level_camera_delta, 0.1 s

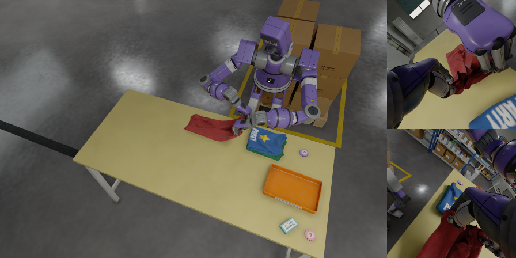R 265 1290 1041, 0 100 0, 92 0 -39, 1, tips 15 42 122, 18 58 125, 4 57 125, -12 52 122. L 224 1290 927, 0 100 0, 92 0 -38, 0, tips 16 -43 123, 21 -58 125, 4 -57 124, -13 -52 122. Base. Camera 1432, -4 80 60, 100 5 0

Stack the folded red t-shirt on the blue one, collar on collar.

R503495499500500500499t504525487i501482492m501490496r500500500 L502495500t502474487i499518493m500508496r500500500 B500500500
